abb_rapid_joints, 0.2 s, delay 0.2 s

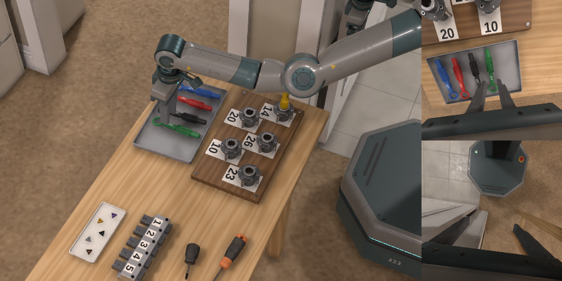R joints 38 15 -73 123 45 -114 90, 362 0 781, 0 0 -100, 0 100 0, 128. L joints 56 34 -19 45 36 -94 -12, 735 562 843, 8 -1 -100, -1 100 -1, 30. Torso joints 740. Camera 78 1678 2353, 26 -56 -78, -90 -43 0
T_ROB_R: MoveAbsJ [37.9,14.7,-73.3,122.8,44.7,-113.7,90.3], vmax, fine, tool0;
T_ROB_R: g_MoveTo 128.0;
T_ROB_L: MoveAbsJ [55.7,34.5,-18.8,45.4,36.4,-94.4,-11.6], vmax, fine, tool0;
T_ROB_L: g_MoveTo 30.4;
Set_torso [739.9];

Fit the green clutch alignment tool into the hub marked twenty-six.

T_ROB_L: MoveAbsJ [55.3,34.3,-18.8,45.5,36.2,-93.7,-11.6], vmax, fine, tool0;
